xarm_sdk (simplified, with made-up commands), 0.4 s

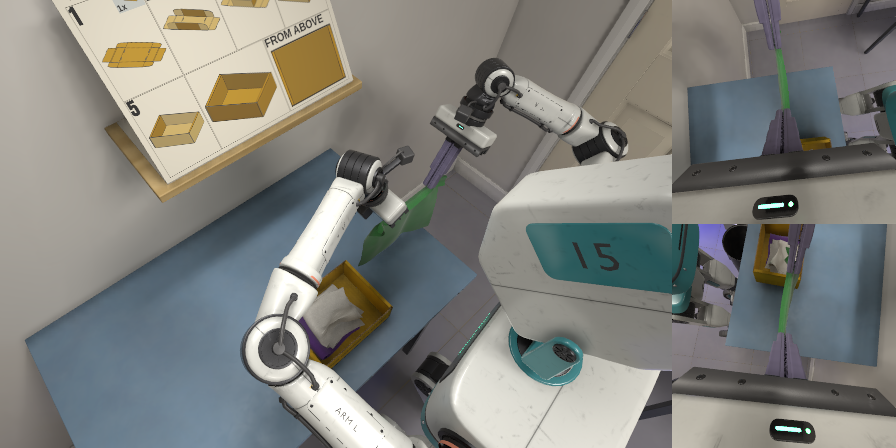R 418 -269 234, 4 42 -91, 100 -8 1, 2. L 431 -123 233, -3 -42 -90, -100 8 0, 2. Base. Camera 184 331 969, 36 -41 -84, -73 -68 2
right.set_servo_cartesian([417.7, -269.0, 234.0, 179.6, -24.8, 85.3])
right.set_gripper_position(12)
left.set_servo_cartesian([430.6, -123.2, 233.0, -179.9, -25.2, -94.9])
left.set_gripper_position(13)
base.move(0.0, 0.0, 0.0)

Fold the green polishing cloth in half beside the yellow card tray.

right.set_servo_cartesian([358.4, -265.9, 231.2, 180.1, -24.7, 85.3])
right.set_gripper_position(0)
left.set_servo_cartesian([371.3, -117.9, 230.3, -180.3, -24.9, -94.8])
left.set_gripper_position(3)
